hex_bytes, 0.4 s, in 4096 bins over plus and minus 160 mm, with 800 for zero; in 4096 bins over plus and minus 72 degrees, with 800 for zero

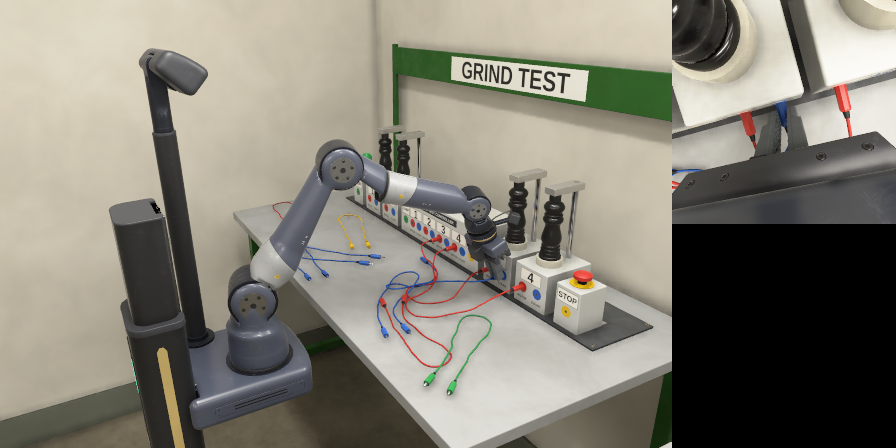R 377 670 1303, 34 92 17, 43 1 -90, 11. Base. Camera 1581, -2 37 93, 100 5 0

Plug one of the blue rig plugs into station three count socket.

7F78067FD8007F9801BF3800800800
